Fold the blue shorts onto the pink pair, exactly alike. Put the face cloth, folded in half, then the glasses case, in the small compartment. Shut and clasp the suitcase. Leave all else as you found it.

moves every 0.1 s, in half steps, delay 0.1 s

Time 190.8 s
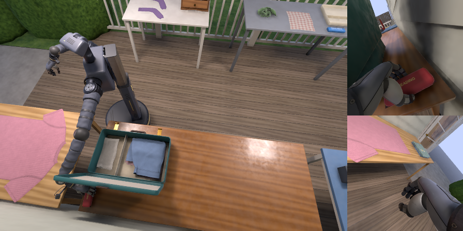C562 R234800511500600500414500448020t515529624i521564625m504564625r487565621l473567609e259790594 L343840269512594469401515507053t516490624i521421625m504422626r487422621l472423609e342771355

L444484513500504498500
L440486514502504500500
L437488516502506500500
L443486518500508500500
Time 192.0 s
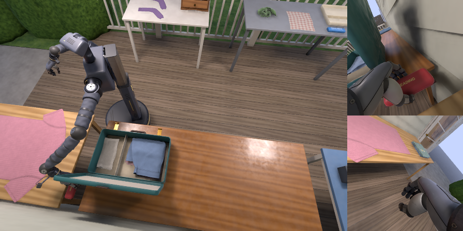C562 R234800511500600500414500448020t515529624i521564625m504564625r487565621l473567609e259790594 L316832281508595470403514519053t515490624i521421626m504422626r487422621l472423609e341765355

hold
L502498500
R500492500e500492500 L502490500e500490500
R500478500e500478500 L500478500e498476500
R500464500e500464500 L500464500e498464500
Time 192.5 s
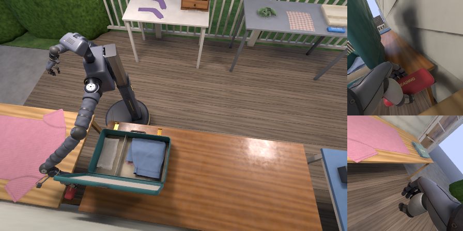C562 R234799511500600500414500448020t515529624i521564625m504564625r487565621l473567609e259790594 L317832281508595470403514519053t515490624i521421626m504422626r487422621l472423609e341764355

R502452502e498456500 L500452502e502458500
R502446502e496452497 L502446502e504456499
R500450500e496454497 L500448500e502456500
R500458500e500458500 L500456500e500458500
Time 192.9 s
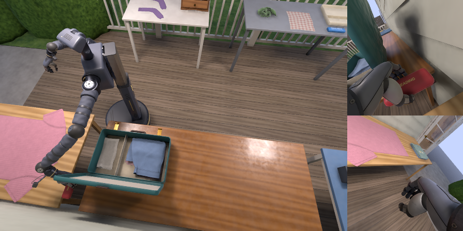C562 R234789511500600500414500448020t515529624i521564625m504564625r487565621l473567609e258781594 L316822281508595470403514519053t515490624i521421626m504422626r487422621l472423609e341755355

R500462500e502460500 L500460502e498460500
R500458502e500458500 L500456502e500456500
R500460500e500460500 L500458500e500460500
R500462500e502460500 L500460500e498460500
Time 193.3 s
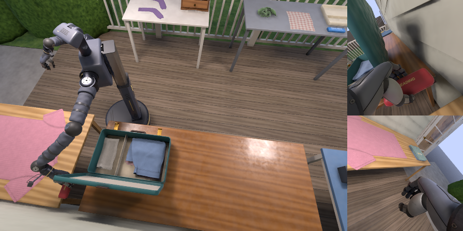C562 R234780511500600500414500448020t515529624i521564625m504564625r487565621l473567609e258772594 L317813281508595470403514519053t515490624i521421626m504422626r487422621l472423609e342746355

R500462500e502458502 L502462500e498458500
R500466502e504462503 L500466500e496460499
R500480502e506474503 L500478502e496472501
L500492502
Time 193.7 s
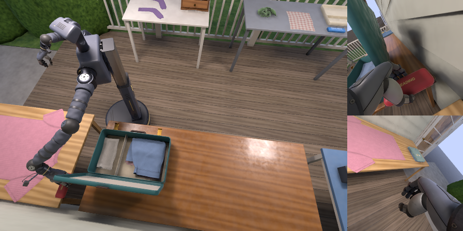C562 R234772511500600500414500448020t515529624i521564625m504564625r487565621l473567609e259763594 L317805280508595470403514519053t515490624i521421626m504422626r487422621l472423609e341737355

hold
hold
hold
hold
